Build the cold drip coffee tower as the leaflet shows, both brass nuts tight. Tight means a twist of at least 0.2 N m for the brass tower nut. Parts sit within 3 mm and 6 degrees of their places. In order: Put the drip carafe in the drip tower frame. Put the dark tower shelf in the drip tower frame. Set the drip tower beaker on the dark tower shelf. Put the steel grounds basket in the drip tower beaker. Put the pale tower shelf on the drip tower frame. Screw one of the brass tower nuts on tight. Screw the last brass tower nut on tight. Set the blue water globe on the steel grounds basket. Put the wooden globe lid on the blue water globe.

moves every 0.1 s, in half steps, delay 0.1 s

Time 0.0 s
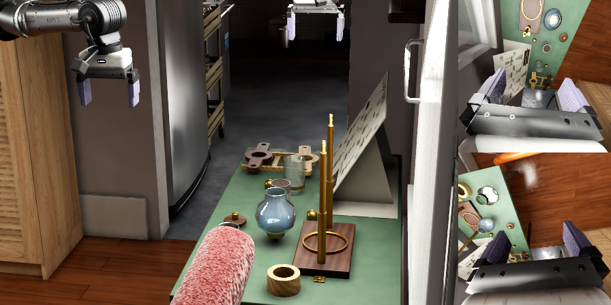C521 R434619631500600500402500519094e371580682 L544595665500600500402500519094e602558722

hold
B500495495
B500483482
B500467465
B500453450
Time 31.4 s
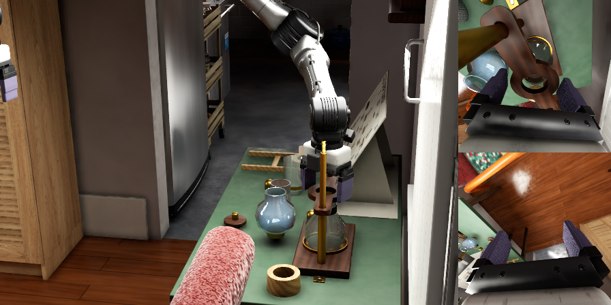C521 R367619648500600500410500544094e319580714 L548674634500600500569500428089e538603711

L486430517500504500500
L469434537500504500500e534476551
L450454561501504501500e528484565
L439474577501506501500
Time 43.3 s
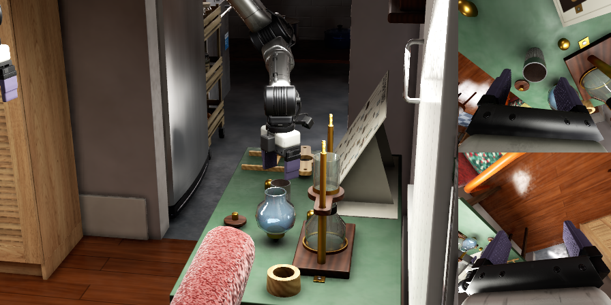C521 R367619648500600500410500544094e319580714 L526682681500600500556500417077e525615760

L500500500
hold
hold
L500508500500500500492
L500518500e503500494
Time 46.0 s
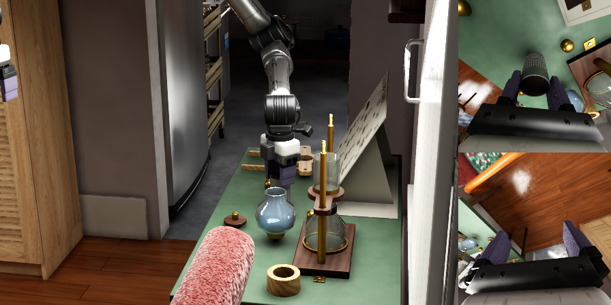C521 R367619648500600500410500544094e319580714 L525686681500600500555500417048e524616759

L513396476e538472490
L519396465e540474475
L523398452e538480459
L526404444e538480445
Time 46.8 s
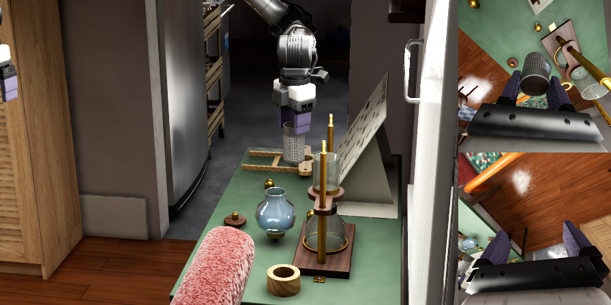C521 R367619648500600500410500544094e319580714 L534647664500600501555501417048e539607745

L539424422e553436420
L539428422e551426421
L536438425e539434425
L534450429
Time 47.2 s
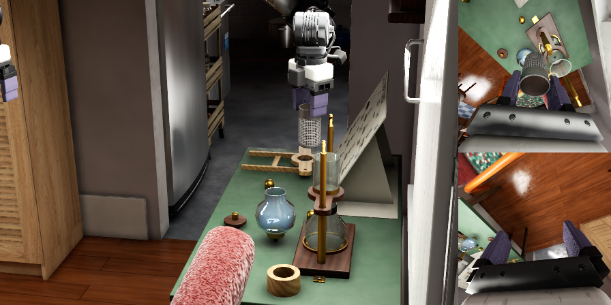C521 R367619648500600500410500544094e319580714 L541631648499600501555501417048e549595729

L529472438
L523496452
L514518469
L507528484
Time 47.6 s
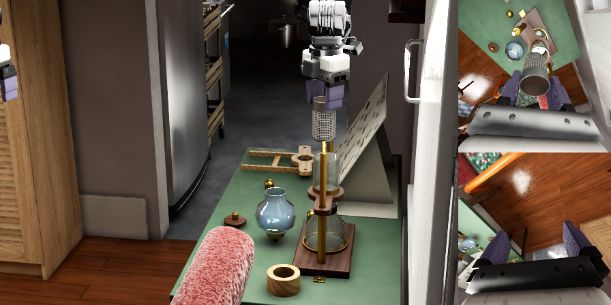C521 R367619648500600500410500544094e319580714 L547625636500600501555501417048e551587716

L503526494
L500516500
L500506500
hold
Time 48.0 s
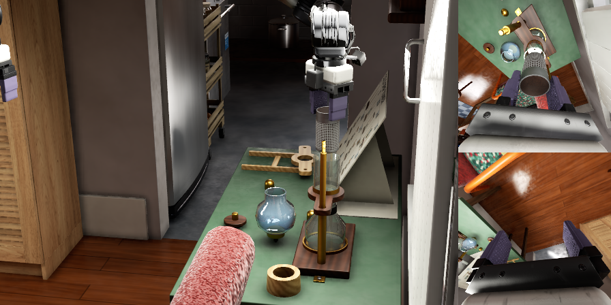C521 R367619648500600500410500544094e319580714 L548630634500600501555501417048e551588715

hold
hold
L500504500
L500510500
L500516500
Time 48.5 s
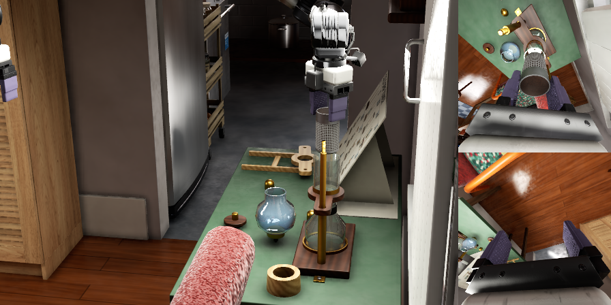C521 R367619648500600500410500544094e319580714 L548630633500600501555501417048e550588715

L500520500
L500524500
L499526501
L499528501
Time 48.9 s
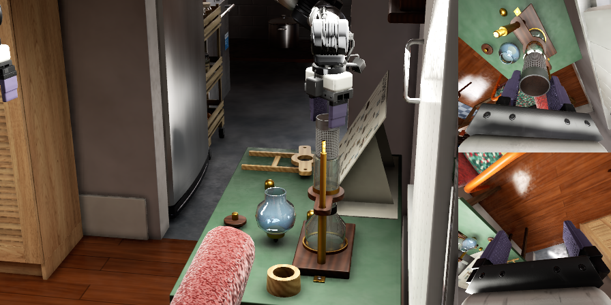C521 R367619648500600500410500544094e319580714 L548634633500600501555501417048e550589715

L500532500
L501540499e494506497
L500548500
L500548500
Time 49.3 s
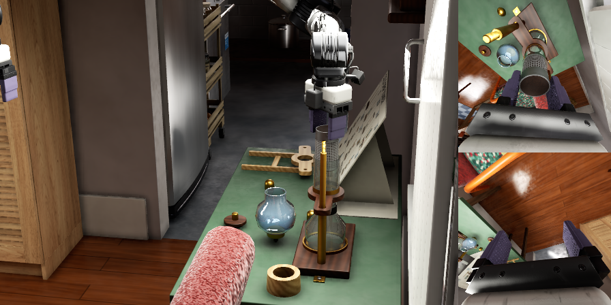C521 R367619648500600500410500544094e319580714 L548641634500600501555501417048e548591715

L500544500
L500532500
L500522500
L500514500
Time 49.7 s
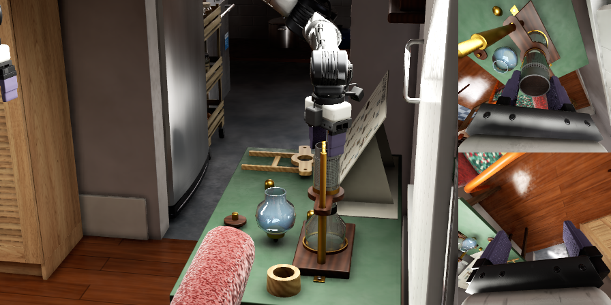C521 R367619648500600500410500544094e319580714 L548650634500600501555501417048e546594714

L500510500
hold
hold
hold
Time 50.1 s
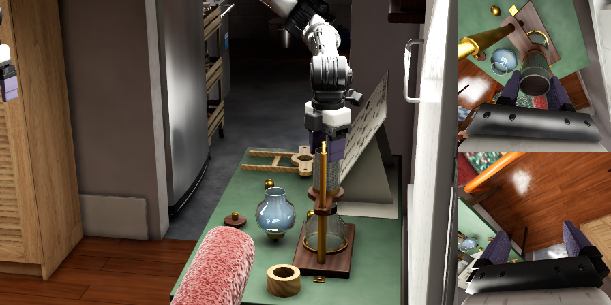C521 R367619648500600500410500544094e319580714 L548653634500600501555501417048e546595714

L500500500500500500540
L500500500500500500540
L500500500500500500540
L501500499500500500540
L500500500500500500534
L500500500
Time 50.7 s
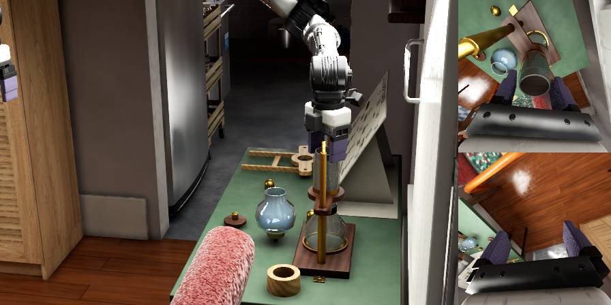C521 R367619648500600500410500544094e319580714 L548653634500600501555501417064e546595714

hold
hold
hold
hold
L500494500
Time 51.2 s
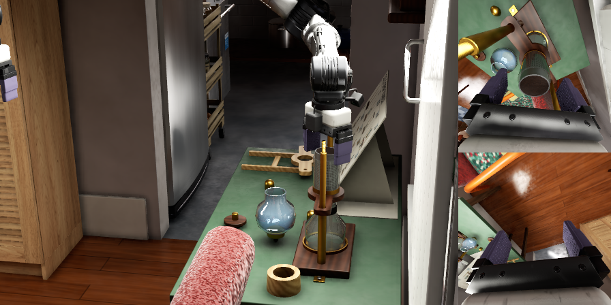C521 R367619648500600500410500544094e319580714 L548653634500600501555501417089e546595714

L500482500
L497468503
L493456507
L481456524500498500500
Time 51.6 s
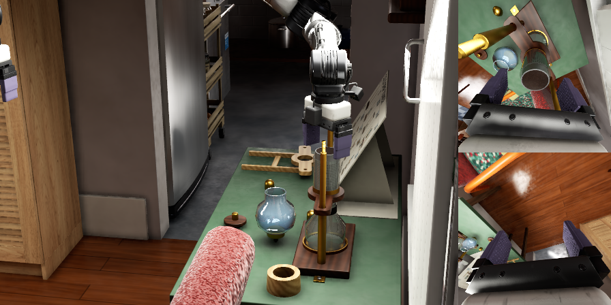C521 R367619648500600500410500544094e319580714 L548648634500600500555500417089e546594715

L462466546500494500500
L446482570501492501500e505510565
L435494585501492501500
L439504594500492500500
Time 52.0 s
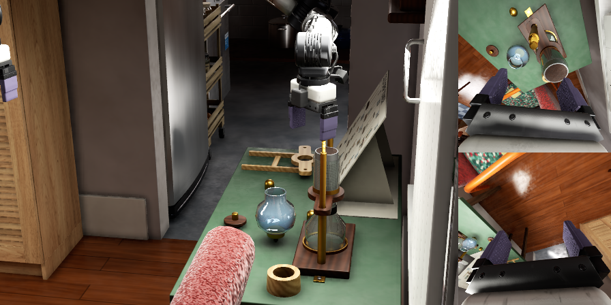C521 R367619648500600500410500544094e319580714 L539642644500600500558501419089e548594724

L447514603500492500500
L466526607501490501500
L481534609501490501500e481508606
L494540607500492500500e480500607
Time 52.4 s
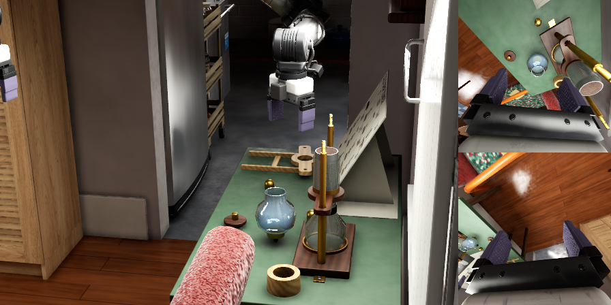C521 R367619648500600500410500544094e319580714 L530645665500600500563500423089e546598743

L505544608500492500500e470500609
L512546606500492500500e446518610
L518548603501492501500e440514604
L519550602500492500500e433512597
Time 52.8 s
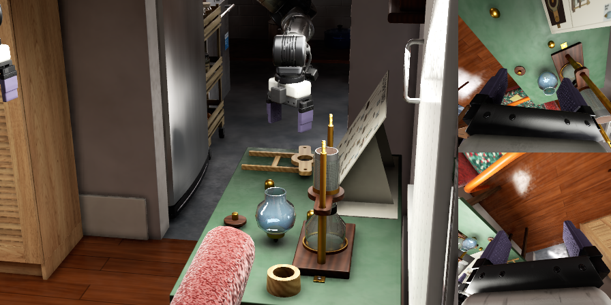C521 R367619648500600500410500544094e319580714 L532654687500600500568500426089e539600765

L522550602501492499500e429508590
L521550601501490499500e430502583
L521550601500490500500e423504576
L521550601500492500500e423504568
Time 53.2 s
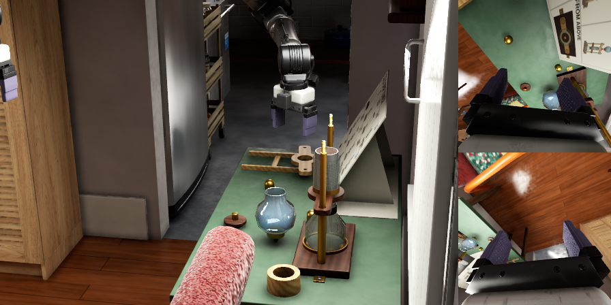C521 R367619648500600500410500544094e319580714 L536664708500600500572500431089e525601784

L521550601500492500500e416510558
L521550601501492499500e428500549
L521548598500492500500e431502541
L521548598500492500500e435502534
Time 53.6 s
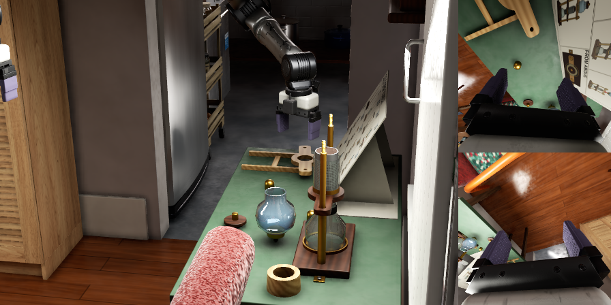C521 R367619648500600500410500544094e319580714 L540675728500600500576500435089e509602797

L521548598500490500500
L519548596501492499500
L521548595501492499500
L519550585500492500500
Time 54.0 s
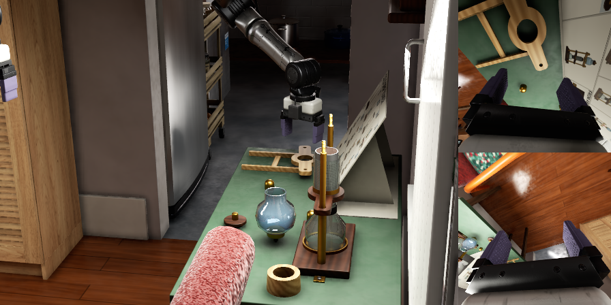C521 R367619648500600500410500544094e319580714 L545685748500600501580501440089e499601803

L514554571499492499500
L510552547
L504544524500498500500
L503530506
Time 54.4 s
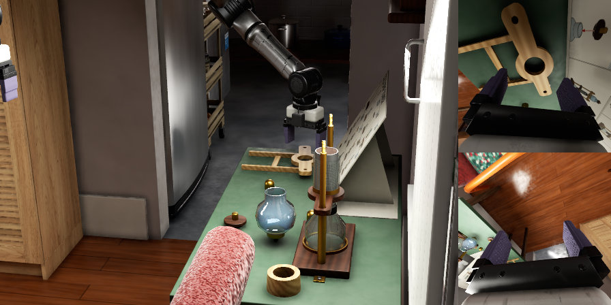C521 R367619648500600500410500544094e319580714 L547695761500600500582500443089e496601804

L503516500
hold
hold
L499500499
hold
